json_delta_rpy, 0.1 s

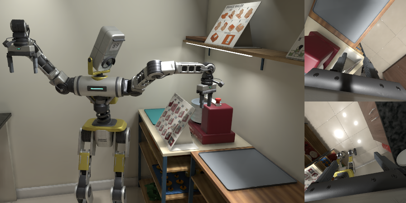R 401 -282 518, 0 0 -100, 0 -100 0, 110. L 201 638 317, 0 1 -100, 66 -75 -1, 50. Base. Camera 1683 427 749, -96 -6 -27, -6 100 2

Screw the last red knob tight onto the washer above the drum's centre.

{"right": {"position": {"x": 0.7, "y": 1.0, "z": 0.0}}, "base": {"forward": -0.9, "left": 0.0, "turn_left": 0.1}}
